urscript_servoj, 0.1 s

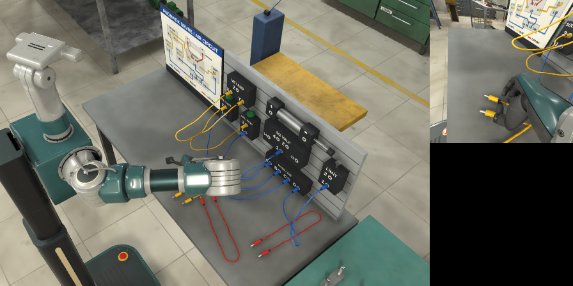R joints 98 38 -143 112 -60 -1 173, 405 -16 21, -31 30 -90, 69 73 1, 11, tips 17 29 106, 17 65 107, 7 43 74, -10 40 66, -22 40 59. Torso joints 683. Base. Camera -76 -871 1277, 41 53 -74, 79 -61 0
servoj([1.7092, 0.6676, -2.4908, 1.9552, -1.0399, -0.0153, 3.0275])
rq_move(226)
set_thumb([0.017, 0.029, 0.106])
set_index([0.017, 0.065, 0.107])
set_middle([0.007, 0.043, 0.074])
set_ring([-0.010, 0.040, 0.066])
set_little([-0.022, 0.040, 0.059])
set_torso([0.683])
set_base([0.000, 0.000, 0.0000])

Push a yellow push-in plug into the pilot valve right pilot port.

servoj([1.6957, 0.6682, -2.4847, 1.9483, -1.0409, -0.0152, 3.0221])
set_index([0.017, 0.066, 0.107])
set_middle([0.007, 0.044, 0.073])
set_base([0.000, 0.000, 0.0001])
